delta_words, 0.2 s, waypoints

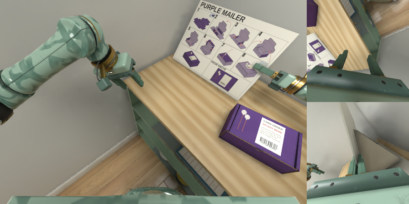R 428 363 433, -66 1 75, 65 50 57, 3. L -76 346 317, 39 91 15, -92 37 15, 60. Base. Head 0 55. Camera 1306, 0 82 57, 100 0 0

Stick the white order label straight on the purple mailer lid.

R away 1 tipleft 1 open 40 L right 0 B500500500
